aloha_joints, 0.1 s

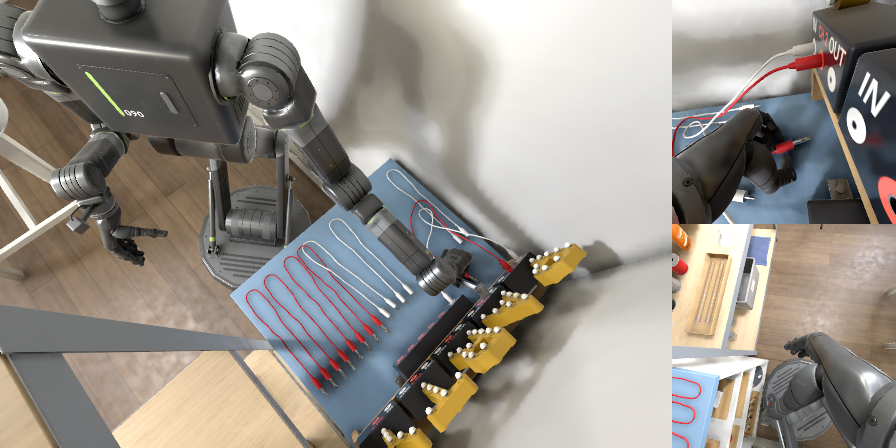R joints -15 8 -19 140 5 -100 90, 263 -88 122, 4 69 -72, 53 -62 -58, 96, tips 15 -12 123, 21 106 124, 4 106 125, -13 107 122, -28 104 102. L joints 10 27 44 61 -31 -78 121, 204 749 -4, 17 39 -91, 92 -40 0, 10, tips 17 -29 106, 18 -65 107, 7 -43 74, -10 -40 66, -21 -39 59. Torso joints 363. Base. Camera 449 380 940, -35 -1 -94, -11 99 3
[0.167, 0.470, 0.775, 1.059, -0.547, -1.369, 2.107, 0.10, 0.017, -0.029, 0.106, 0.018, -0.065, 0.107, 0.007, -0.043, 0.074, -0.010, -0.040, 0.066, -0.021, -0.039, 0.059, -0.259, 0.145, -0.331, 2.452, 0.093, -1.753, 1.567, 1.00, 0.015, -0.012, 0.123, 0.021, 0.106, 0.124, 0.004, 0.106, 0.125, -0.013, 0.107, 0.122, -0.028, 0.104, 0.102, 0.363, 0.000, 0.000, 0.000]

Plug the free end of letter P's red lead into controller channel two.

[0.167, 0.470, 0.776, 1.060, -0.547, -1.371, 2.106, 0.06, 0.017, -0.034, 0.106, 0.018, -0.061, 0.107, 0.007, -0.043, 0.074, -0.010, -0.040, 0.066, -0.021, -0.039, 0.060, -0.259, 0.145, -0.331, 2.452, 0.093, -1.753, 1.567, 1.00, 0.015, -0.012, 0.123, 0.021, 0.106, 0.124, 0.004, 0.106, 0.125, -0.013, 0.107, 0.122, -0.028, 0.104, 0.102, 0.363, 0.000, 0.000, -0.001]
